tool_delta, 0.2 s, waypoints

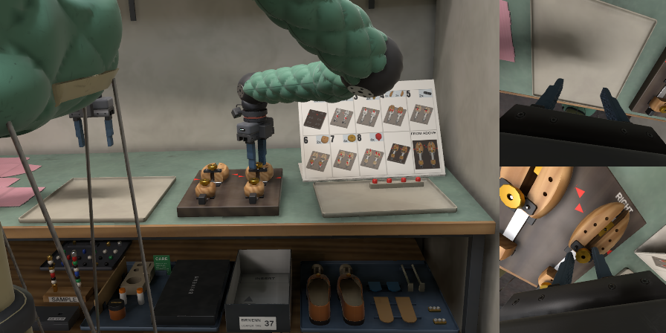R 0 420 1427, 1 100 0, 63 -1 78, 34. L -441 335 1412, 0 100 0, 100 0 -9, 70. Base. Camera 507, -1 29 96, 100 5 0

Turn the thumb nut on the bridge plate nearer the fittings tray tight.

R500500500500500444500 L500500500500500500500 B500500500
